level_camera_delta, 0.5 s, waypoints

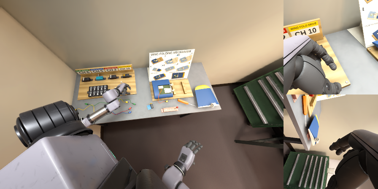R 317 668 -120, 86 51 -3, 14 -17 97, 96, tips 15 -12 123, 26 105 124, 5 106 125, -16 106 122, -40 102 103. L -108 743 323, 49 87 1, 6 -2 -100, 14, tips 15 -26 125, 22 -66 126, 5 -44 74, -11 -40 66, -27 -37 60. Base. Head 46 69. Camera 873, 0 93 36, 100 0 0

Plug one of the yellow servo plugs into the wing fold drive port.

R501500500500500500500i500500500r500500500 L496516491520565511499t500500500i500500500m500499501r500500500l500500498 B500500500
